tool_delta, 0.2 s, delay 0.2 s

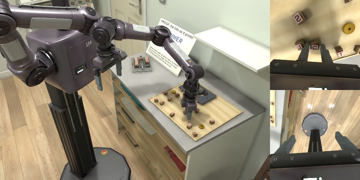R -128 578 812, 0 100 0, -59 0 -81, 110. L 259 973 997, 1 100 0, 11 0 -99, 30. Base. Camera 1004, -3 62 79, 100 4 0

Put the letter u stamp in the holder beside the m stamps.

R500500500500500500500 L500501500500500500487 B500500500
